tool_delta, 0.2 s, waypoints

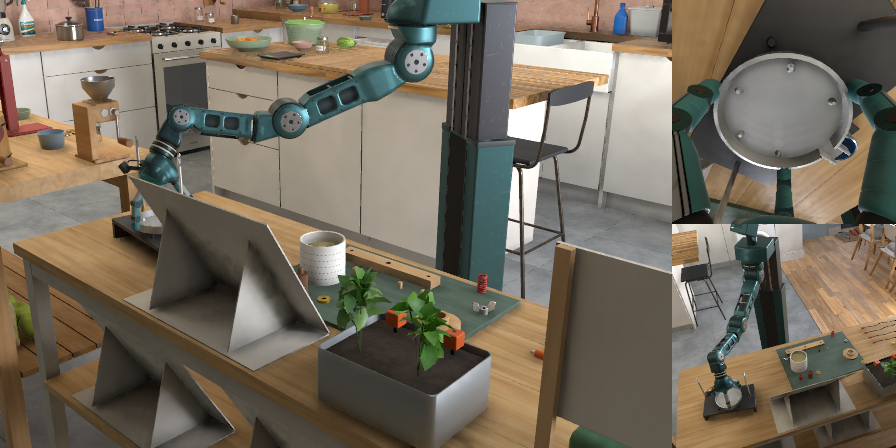R -423 638 1801, 0 100 0, 69 0 73, 131, tips 0 -75 153, 64 37 153, -64 37 153. Base. Camera 713, 0 34 94, 100 0 0

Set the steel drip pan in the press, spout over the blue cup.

R500500506500500498485t500516502i479493502m524491502 B500500500
